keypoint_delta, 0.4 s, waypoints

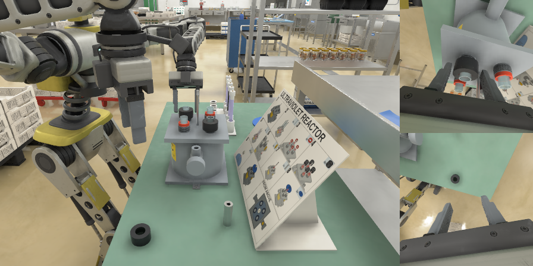R -112 191 395, 0 100 0, 47 0 -88, 58. L -44 321 806, 1 87 -50, 100 0 1, 57. Base. Camera 523, 0 45 89, 100 -1 0

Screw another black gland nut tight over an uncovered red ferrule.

R500500499 L461501486556500572589499478
